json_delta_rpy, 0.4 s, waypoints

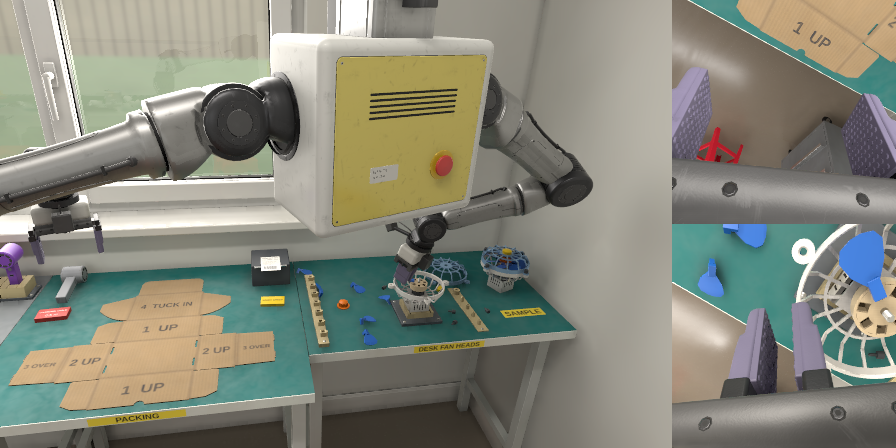R 211 -267 916, 24 17 -96, 36 -93 -8, 15. L 360 479 1099, 0 0 -100, 0 -100 0, 94. Base. Camera -605 426 1540, 79 -46 -41, -49 -87 3

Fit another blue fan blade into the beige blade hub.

{"right": {"position": {"x": -26.2, "y": 78.8, "z": -64.1}, "rotation": {"roll": 22.2, "pitch": -4.2, "yaw": -23.4}}, "left": {"position": {"x": -0.2, "y": 0.1, "z": 0.1}}, "base": {"forward": -0.1, "left": -0.2, "turn_left": 0.0}}
